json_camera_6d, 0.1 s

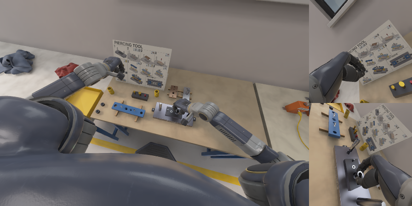R 150 54 670, -2 44 90, -59 -73 35, 16, tips 14 31 124, 23 62 125, 6 64 125, -10 43 56, -22 42 50. L -191 -181 593, 7 14 99, -18 98 -13, 0, tips 15 -41 124, 24 -50 125, 6 -50 125, -10 -41 61, -22 -40 55. Base. Head 14 62. Camera 692, 0 -47 -88
{"right": {"position": [0.150, 0.054, 0.670], "rotation": [-0.808, 0.522, -0.272, -0.588, -0.731, 0.347], "gripper": 0.016, "thumb": [0.014, 0.031, 0.124], "index": [0.023, 0.062, 0.125], "middle": [0.006, 0.064, 0.125], "ring": [-0.010, 0.043, 0.056], "little": [-0.022, 0.042, 0.050]}, "left": {"position": [-0.191, -0.181, 0.593], "rotation": [0.982, 0.168, -0.090, -0.179, 0.975, -0.130], "gripper": 0.000, "thumb": [0.015, -0.041, 0.124], "index": [0.024, -0.050, 0.125], "middle": [0.006, -0.050, 0.125], "ring": [-0.010, -0.041, 0.061], "little": [-0.022, -0.040, 0.055]}, "base": [0.000, 0.000, 0.000], "head": [0.247, 1.082]}

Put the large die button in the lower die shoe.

{"right": {"position": [0.149, 0.056, 0.673], "rotation": [-0.808, 0.534, -0.248, -0.588, -0.751, 0.300], "gripper": 0.002, "thumb": [0.014, 0.044, 0.121], "index": [0.022, 0.058, 0.124], "middle": [0.006, 0.055, 0.122], "ring": [-0.010, 0.043, 0.055], "little": [-0.022, 0.042, 0.050]}, "left": {"position": [-0.191, -0.181, 0.592], "rotation": [0.982, 0.168, -0.091, -0.179, 0.975, -0.130], "gripper": 0.000, "thumb": [0.016, -0.046, 0.123], "index": [0.023, -0.048, 0.125], "middle": [0.006, -0.048, 0.124], "ring": [-0.010, -0.041, 0.061], "little": [-0.021, -0.040, 0.055]}, "base": [0.000, 0.000, 0.000], "head": [0.247, 1.080]}
